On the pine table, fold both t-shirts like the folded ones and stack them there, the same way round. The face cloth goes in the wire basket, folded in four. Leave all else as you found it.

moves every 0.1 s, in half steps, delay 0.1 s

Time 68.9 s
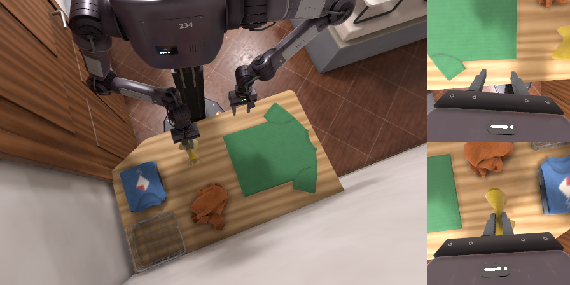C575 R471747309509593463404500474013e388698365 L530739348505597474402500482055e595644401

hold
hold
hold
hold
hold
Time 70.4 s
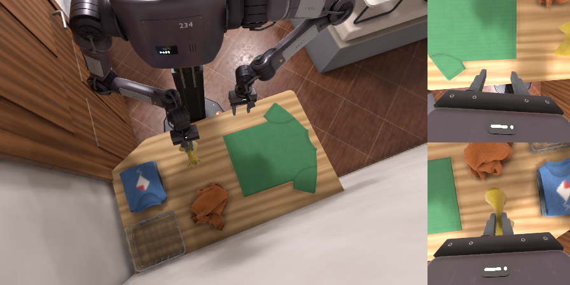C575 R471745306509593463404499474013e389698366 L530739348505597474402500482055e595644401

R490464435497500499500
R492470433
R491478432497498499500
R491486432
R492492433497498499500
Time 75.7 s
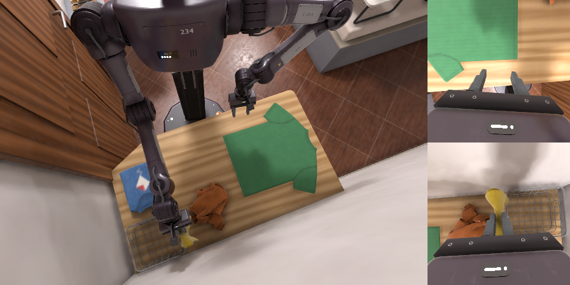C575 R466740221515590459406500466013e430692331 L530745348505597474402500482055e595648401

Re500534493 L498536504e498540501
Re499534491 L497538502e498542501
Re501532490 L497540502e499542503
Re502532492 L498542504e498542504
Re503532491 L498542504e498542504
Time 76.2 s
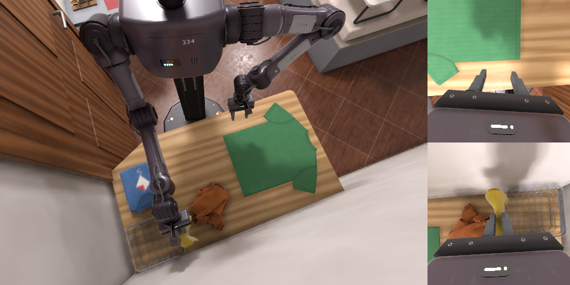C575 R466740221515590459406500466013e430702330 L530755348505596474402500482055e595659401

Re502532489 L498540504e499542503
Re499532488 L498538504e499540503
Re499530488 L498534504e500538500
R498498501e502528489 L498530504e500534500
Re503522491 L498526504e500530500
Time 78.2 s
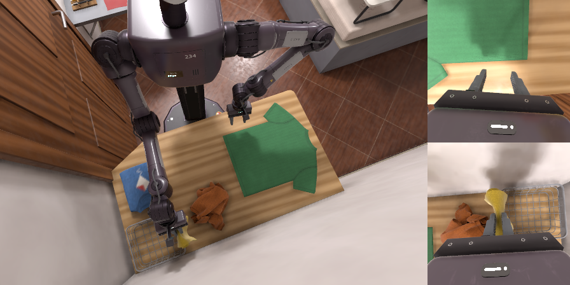C575 R461746220515590459406500466013e429717328 L529771348505597474402500482055e595676401

R469530494
R471528493
R471528493
R468528492
R468528492
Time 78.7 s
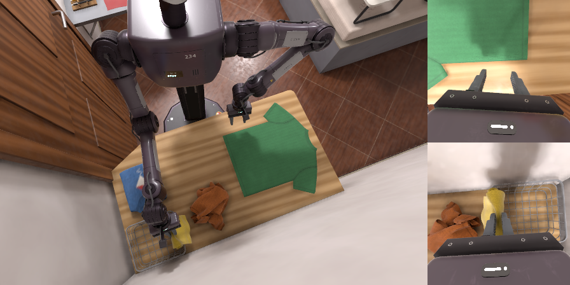C575 R454754218515590459406500466013e428718328 L530771348505597474402500482055e595676401

R470528491
R470526491
R470526491
R470526491
R468528492
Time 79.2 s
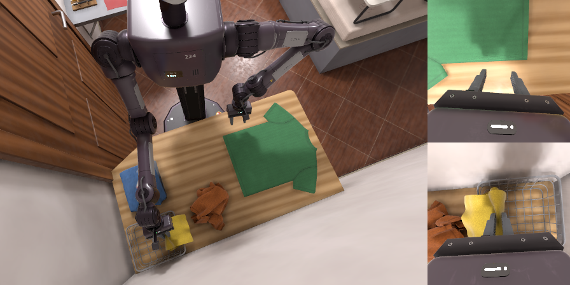C575 R446762215515590459406500465013e426718327 L529771348505597474402500482055e595676401

R467526491
R467526491
R467524491
R468524492
R467524491
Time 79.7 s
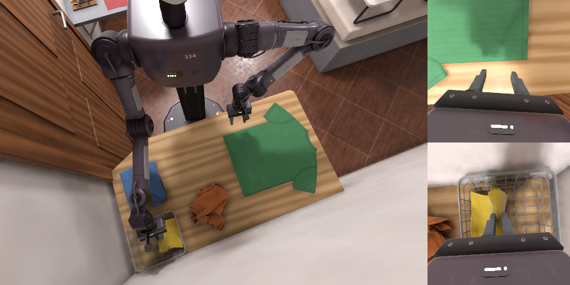C575 R437770211515590459406500465013e423717325 L529771348505597474402500482055e595675401

R466526492
R467524491
R467522491
R465520490
R465516490
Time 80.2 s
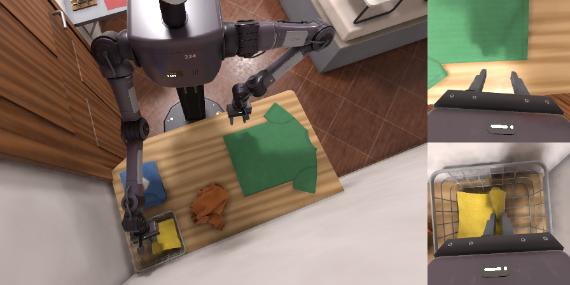C575 R429777208515590459406500466013e419714321 L529771348505597474402500482055e596675401

R469512494
R478508496
R487504499
hold
hold
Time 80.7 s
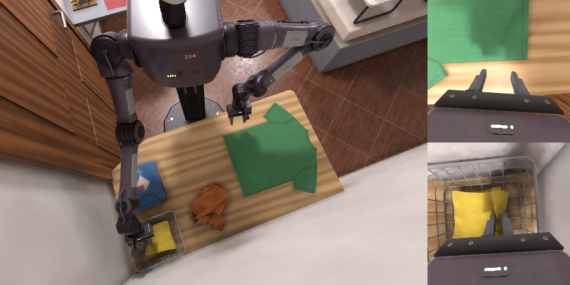C575 R423780206515590459406500466013e416711318 L529771348505597474402500482055e596675401

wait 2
R496496501500500500532
R493492500
R490492499
R491492501
hold
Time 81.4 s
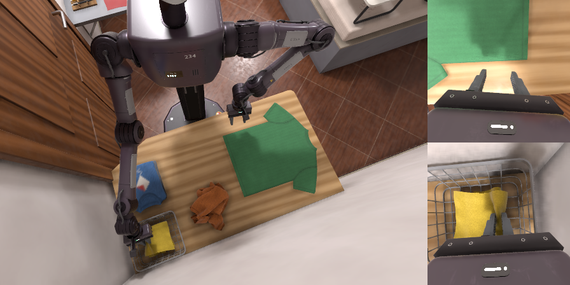C575 R422779206515590459406500466021e415710317 L529771348505597474402500482055e596675401

hold
hold
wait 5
R501498504
hold
hold
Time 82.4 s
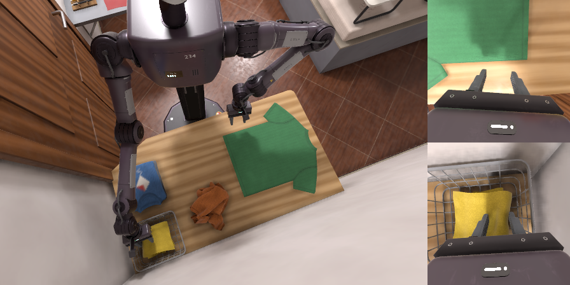C575 R421779206515590459406500466045e415710317 L529771348505597474402500482055e596675401

hold
R495480503
R492462506
R496444512
R506434523
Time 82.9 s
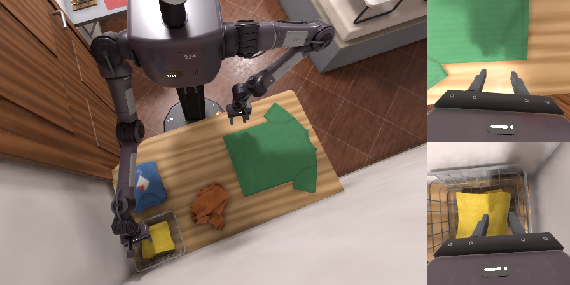C575 R421773207515590459406500466045e415712319 L529771348505597474402500482055e596675401

R519432533
R532442544
R535462549
R535480549
R533492550
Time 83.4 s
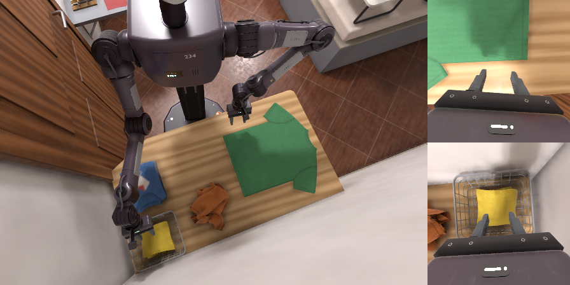C575 R428759217515590458406500466045e420720329 L530771348505597474402500482055e596676401

R533494553
R532496558
R533496560
R534496562
R533496564
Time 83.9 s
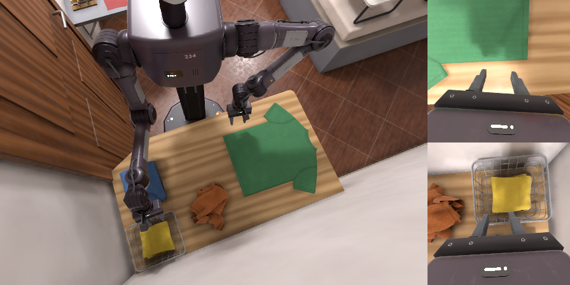C575 R437757232515590458406500466045e422727342 L529771348505597474402500482055e595676401

R533496567
R532498570
R534498573
R535498575
R535498578
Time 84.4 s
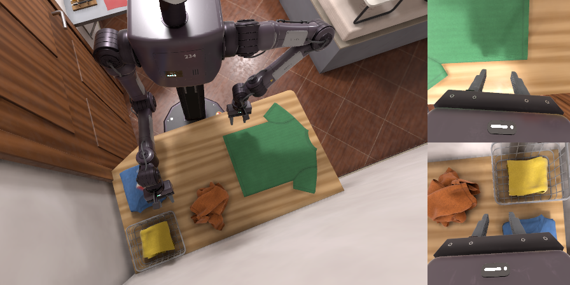C575 R447756251515590458406500466045e420732357 L530771348505597474402500482055e595676401

R535500578
R527500566
R519500550
R511500527
hold
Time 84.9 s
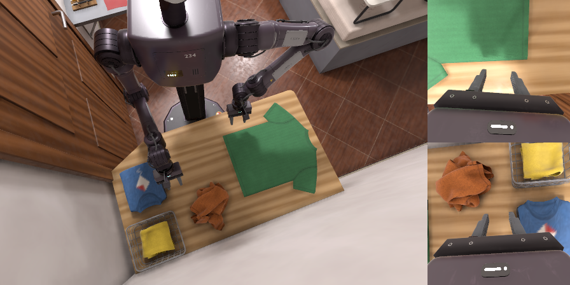C575 R455756268515590458406500466045e411734369 L529771348505597474402500482055e595676401

hold
hold
hold
hold
R496500501
hold
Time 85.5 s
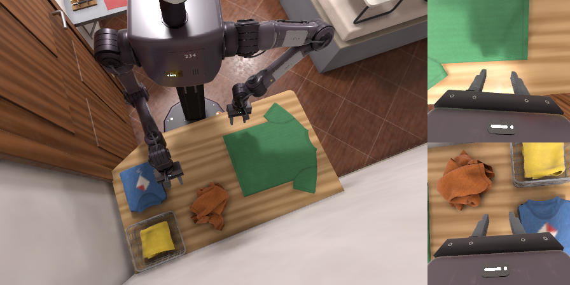C575 R455757268515590459406500466045e411734369 L529771348505597474402500482055e595676401

hold
hold
R498494501 L498494501
R498482501e503484498 L498482501e500484500
R498468501e502466499 L498468504e500466500
R498456501e501458497 L498456504e500456500
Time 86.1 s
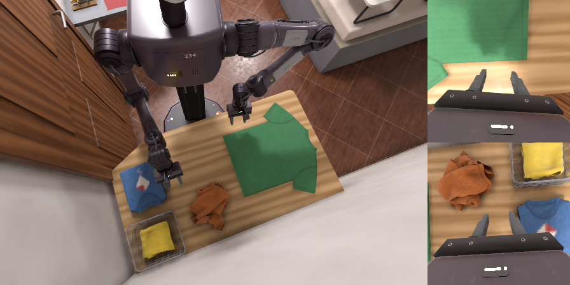C575 R455755268515590459406500466045e411733369 L529769348505597474402500482055e596674401

R497448502e501458494 L499448503e502454499
R497448502e502458496 L498450501e502456499
R498454501e501458497 L497454502e500458500
R498458501e502458499 L497456502e499460503
R497456502e502458499 L498456501e499458503
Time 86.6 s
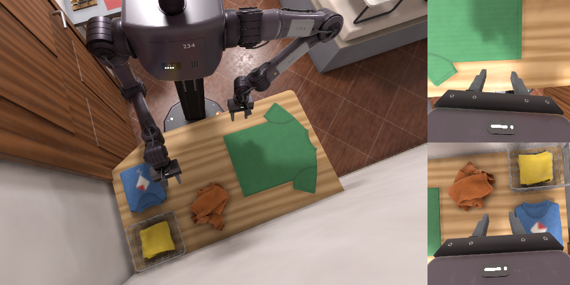C575 R455742268515590459406500466045e411721369 L529756348505597474402500482055e596662400

R498462504e501458502 L498464501e498462504
R499476503e502464503 L499478503e497472507
Le497490507
hold
hold
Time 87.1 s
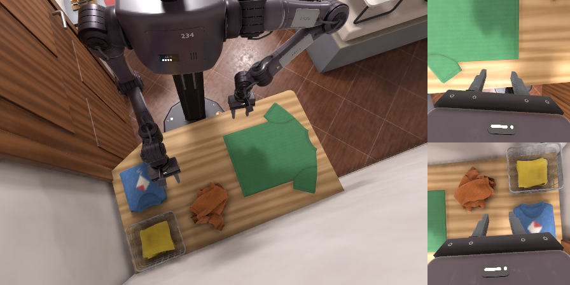C575 R455734268515590459406500466045e411711369 L530748348505597474402500482055e595653401

hold
hold
R497498502 B500502501
B500508505
B499518510
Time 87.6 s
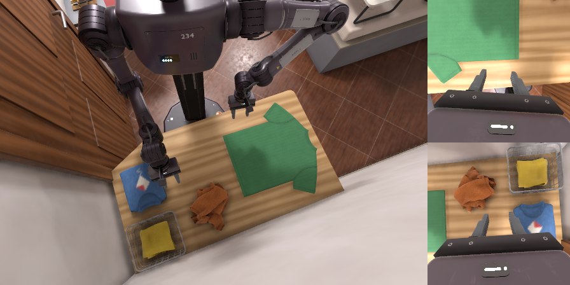C575 R455734268515590459406500465045e411712369 L530748348505597474402500481055e596653401

B498529516
B498539521
B498546526
B497550528
B496553530
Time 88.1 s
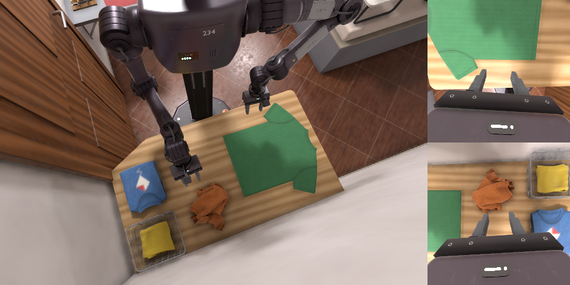C575 R481734270518590460409500459045e430712368 L550748355507597475403500475055e612653412

L495498503 B496554530
B497552530
B497548527
B498542524
B498535520
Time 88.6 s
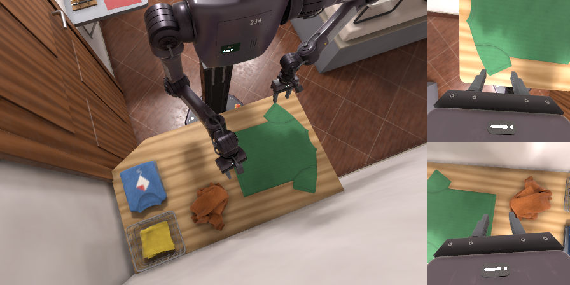C575 R524734279522590462414500449045e461712370 L582749371509597476407500464055e637654434

B499526515
B499515508
hold
hold
hold
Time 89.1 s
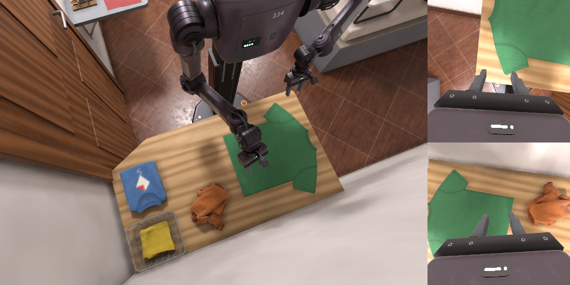C575 R541734284524590463416500445045e475712372 L596749378510597476408500460055e647655445

hold
hold
hold
hold
hold
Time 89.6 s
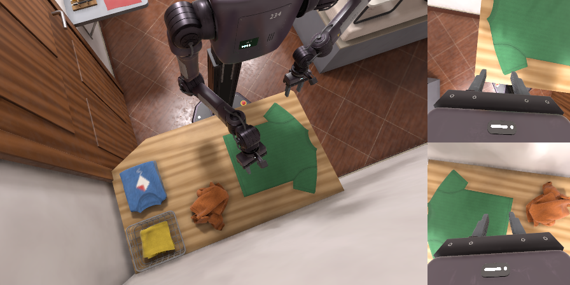C575 R540734283524590463416500445045e474712372 L595749378511597476408500460055e647654444

hold
hold
hold
hold
L500502500499504498500
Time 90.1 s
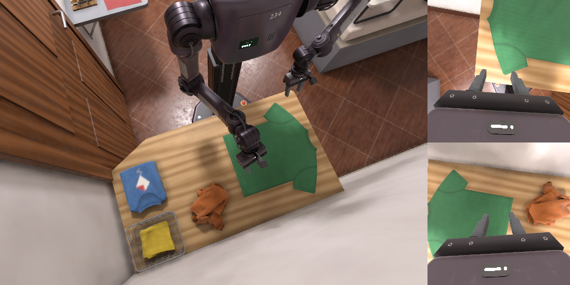C575 R540734283524590463416500445045e474712372 L595748378511597476408500460055e647654444

L498502497501508497500
L497502495501510494500e487522516
L498504494501514494500e483522521
L498504494501518494500e482520519
L499506491500520493500e478522522
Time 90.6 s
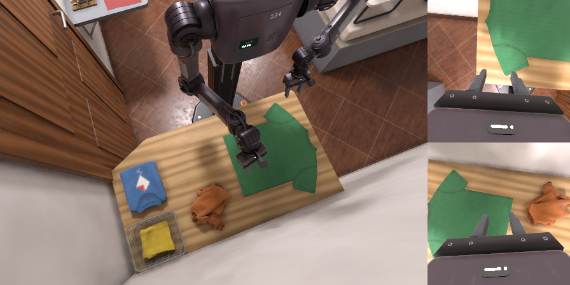C575 R540734283524590463416500445045e474712372 L595749376512596476405503468055e645657447

L499508488502522492500e474530522
L499508488503526491500e469534523
L501508487503528491500e468534524
L501510490505530489500e462536525
L500512493507532488500e457538526
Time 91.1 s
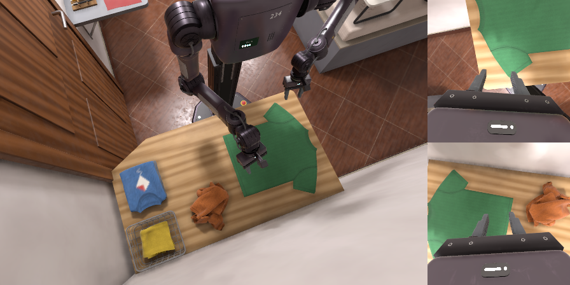C575 R540734283524590463416500445045e474712372 L596752373513596475401511490055e638664453

L500512493508534490500e453540524
L500512493509534489500e451540523
L498514494509536489500e445538522
L496516498511538491500e444536520
L496516501512538492500e442534517
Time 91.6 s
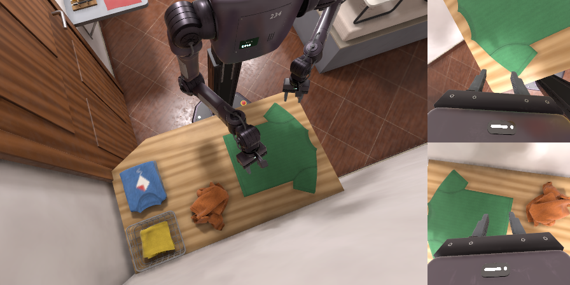C575 R540734283524590463416500445045e474712372 L596756371515596478405520524055e624675460

L494516502513538494500e440534514
L492518506514538496500e439532509
L491518504514538496500e440530507
L489516505513538498500e438526505
L484516508513536501500e440524504
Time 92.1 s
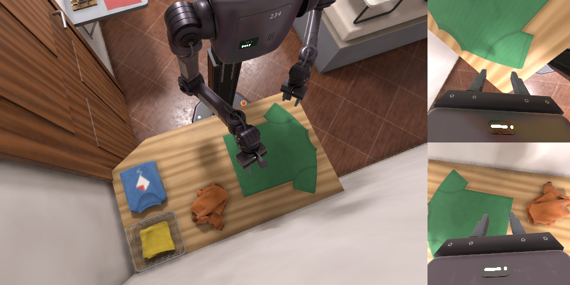C575 R540734283524590463416500445045e474712372 L595761371514598486421519558055e607684464

L484516508513536501500e443520502
L483516511511534502500e445516500
L482514509509532503500e448514498
L482514509509530503500e452514496
L481510508508528504500e457512493
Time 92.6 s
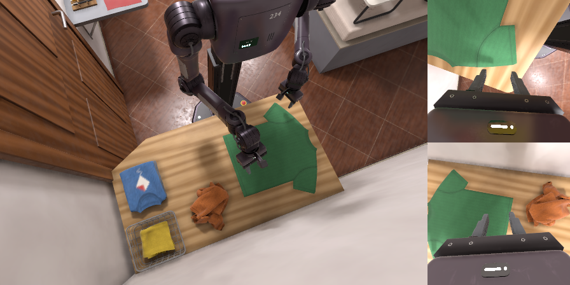C575 R540734283524590463416500445045e474712372 L591766373508599493445510583055e591689464

L481510508506526506500e461508492
L486508507506522506500e467506493
L486506507505518504500e471506493
L488504503502514503500
L491504504502510503500
